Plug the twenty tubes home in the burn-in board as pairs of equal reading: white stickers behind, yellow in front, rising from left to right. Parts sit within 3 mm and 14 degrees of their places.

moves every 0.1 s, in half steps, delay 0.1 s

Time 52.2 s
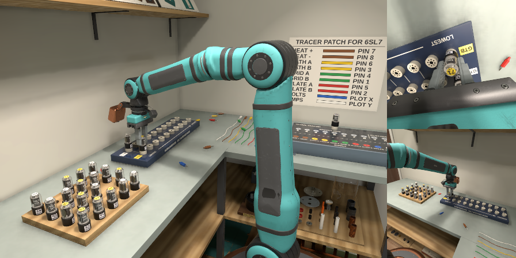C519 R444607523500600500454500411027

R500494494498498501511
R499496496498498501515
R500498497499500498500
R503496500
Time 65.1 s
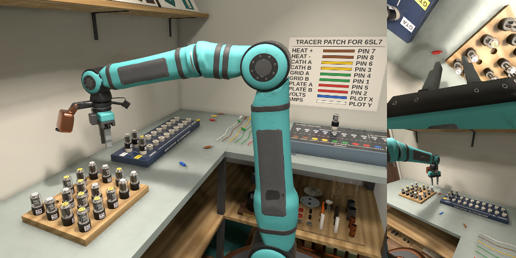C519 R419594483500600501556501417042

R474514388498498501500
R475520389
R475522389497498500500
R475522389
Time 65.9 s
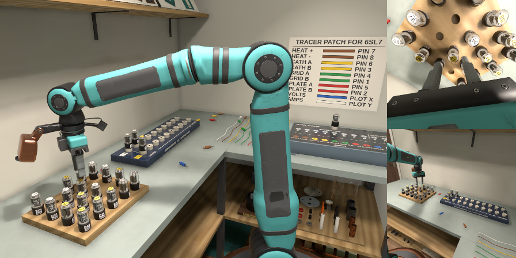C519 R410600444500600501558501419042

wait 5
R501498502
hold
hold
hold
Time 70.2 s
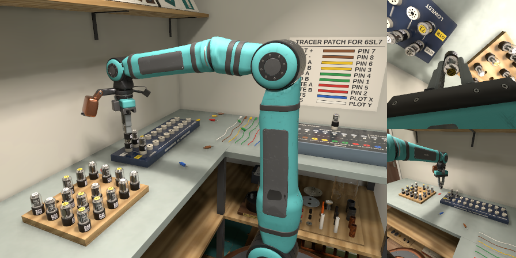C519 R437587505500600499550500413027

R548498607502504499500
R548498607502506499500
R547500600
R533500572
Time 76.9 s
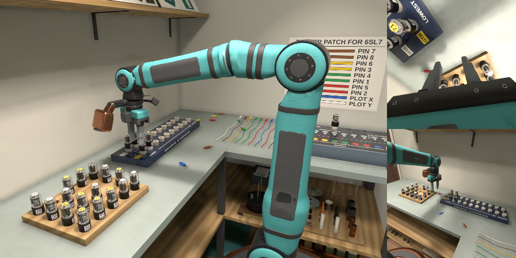C519 R446594488500600501574501432042

R492516382499474498500
R492520382498474501500
R491522383498474501500
R494522383498474501500
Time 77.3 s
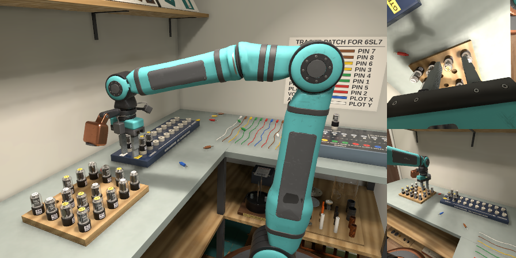C519 R444596465500600501584500446042

R493520389497476500500
R497514420497484500500
R497506457498492501500
hold
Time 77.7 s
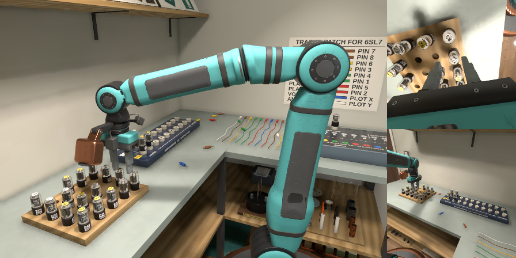C519 R443600445500600501591500459042

hold
hold
hold
hold
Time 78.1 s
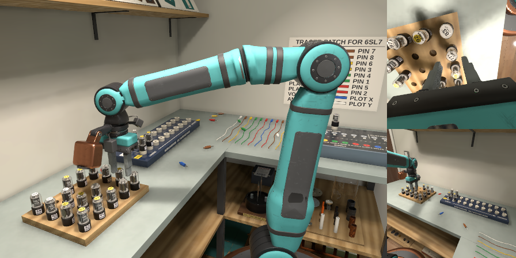C519 R443601444500600500592500460042

hold
R501498502
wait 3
R504528499
R504556499
R503568500
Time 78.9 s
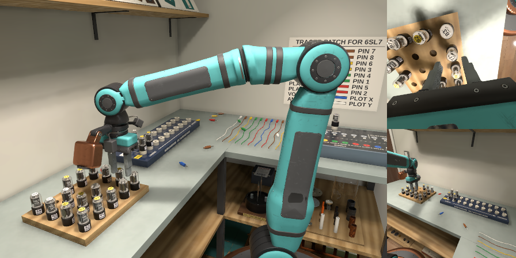C519 R443602444500600500592500460042

R502556499
R502536499
R502520499
hold
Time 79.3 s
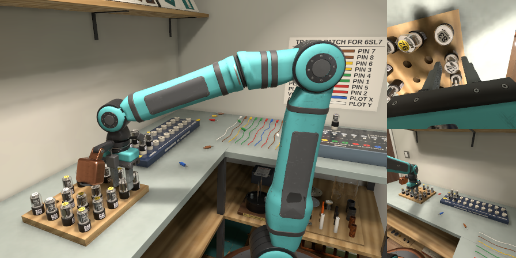C519 R443613444500600500592500460042

hold
hold
R501498502500500500460
R501498502500500500460
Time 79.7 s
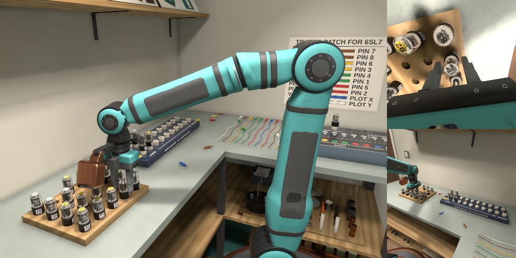C519 R443614444500600500592500460042

R503498500500500500460
hold
hold
hold
R500470500
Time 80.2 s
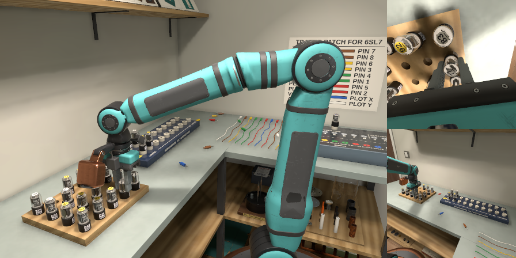C519 R443614444500600500592500460028

R500440500
R502408499
R504394505
R502394530500506500500
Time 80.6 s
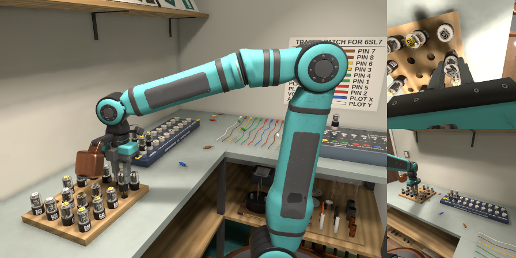C519 R443605444500600500592500460028

R500408561499514498500
R495440595499520498500
R495470616502520499500
R497492627503520500500
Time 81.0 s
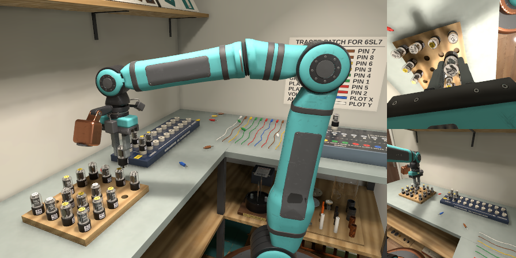C519 R443588454500600499589500454028

R498498632503520500500
R497500633503520500500
R495498632503520500500
R497500630502520499500
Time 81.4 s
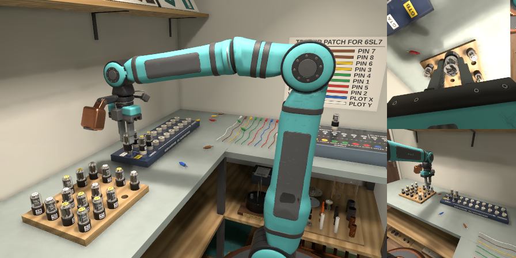C519 R442587478500600499582500442028

R497500630502518499500
R497502630502518499500
R495500632503520500500
R495500632503520500500
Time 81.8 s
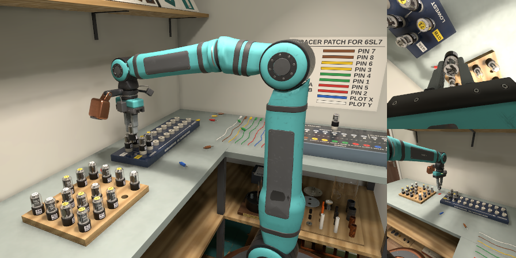C519 R440587503500600499574499433028

R497500630503520500500
R497500630503520500500
R497498630503520500500
R496500629503520500500
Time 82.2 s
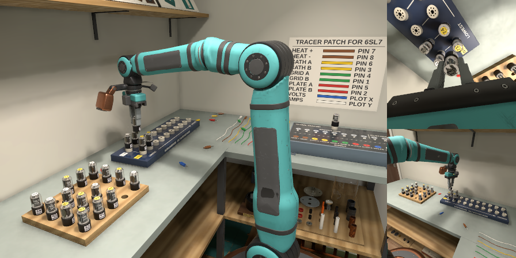C519 R439587527500600499564499423028

R497500622502518499500
R498500586502512499500
R500498545502506499500
R501498513503502500500
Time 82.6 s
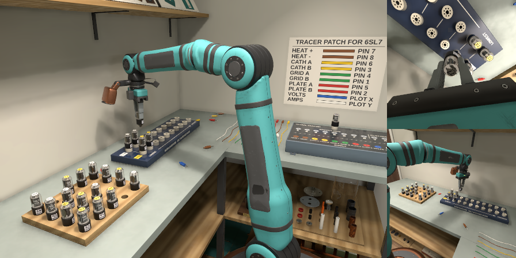C519 R438587550500600499555499416027

hold
hold
hold
hold
R502496499
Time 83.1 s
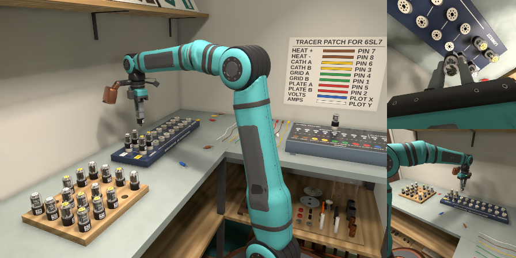C519 R438587552500600500554500416027

hold
R500494497
hold
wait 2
R501528502
